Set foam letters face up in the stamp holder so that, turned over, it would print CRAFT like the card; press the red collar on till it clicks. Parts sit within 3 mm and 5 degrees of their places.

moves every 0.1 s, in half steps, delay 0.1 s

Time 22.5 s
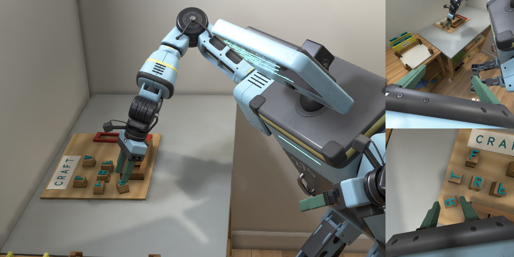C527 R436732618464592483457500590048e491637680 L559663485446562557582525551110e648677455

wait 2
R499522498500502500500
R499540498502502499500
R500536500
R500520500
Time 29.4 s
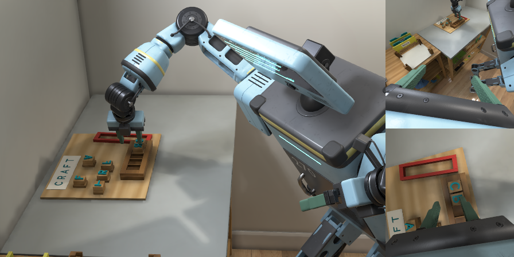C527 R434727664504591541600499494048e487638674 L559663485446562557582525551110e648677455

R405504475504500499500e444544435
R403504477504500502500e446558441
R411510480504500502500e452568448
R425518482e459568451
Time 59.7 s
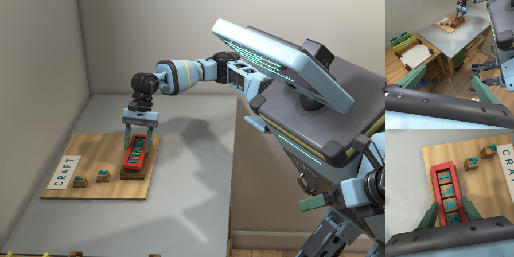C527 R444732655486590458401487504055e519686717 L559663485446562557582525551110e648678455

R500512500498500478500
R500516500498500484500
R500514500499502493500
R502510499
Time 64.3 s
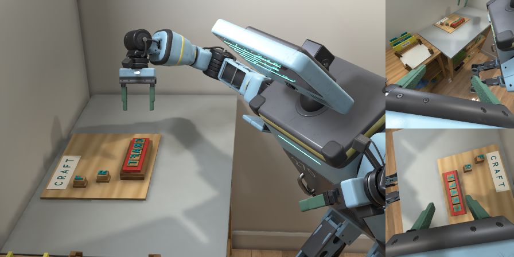C527 R447699664499591458400501505074e513682714 L559663485446562557582525551110e648678455

R500500500
hold
hold
hold
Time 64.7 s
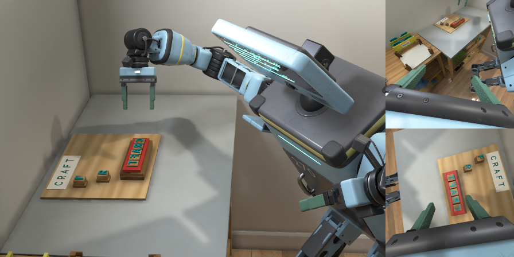C527 R447699664499591458400501505074e512682714 L559663485446562557582525551110e648678455

hold
hold
hold
hold
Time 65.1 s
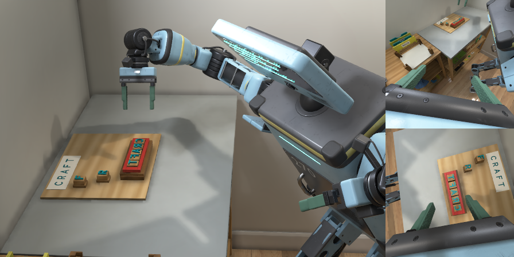C527 R447699664499591458400501505074e512682714 L559663485446562557582525551110e648678455

done
